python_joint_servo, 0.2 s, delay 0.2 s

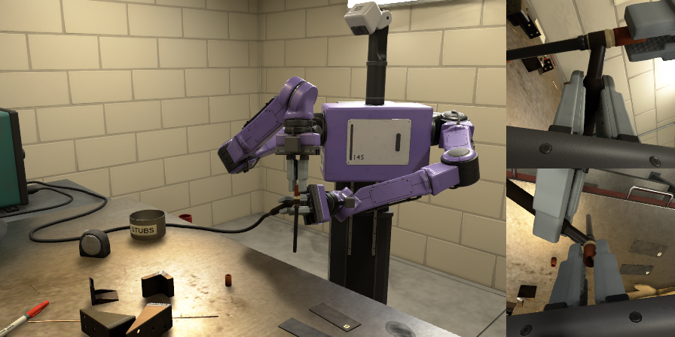R joints 72 46 137 96 4 155 173, 553 -276 200, 20 -1 -98, 38 92 7, 13. L joints 78 -9 76 75 150 -50 21, 527 -303 147, 62 -76 18, -46 -17 87, 17. Torso joints 751. Camera 1591 -329 479, -97 -5 -22, -5 100 -1
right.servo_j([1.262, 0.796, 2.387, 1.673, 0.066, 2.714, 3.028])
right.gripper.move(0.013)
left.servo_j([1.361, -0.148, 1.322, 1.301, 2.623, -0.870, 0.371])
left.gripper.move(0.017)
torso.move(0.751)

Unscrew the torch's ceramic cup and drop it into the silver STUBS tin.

right.servo_j([1.333, 0.845, 2.285, 1.676, 0.263, 2.563, 2.571])
right.gripper.move(0.000)
left.servo_j([1.360, -0.152, 1.321, 1.300, 2.621, -0.874, 0.368])
left.gripper.move(0.000)
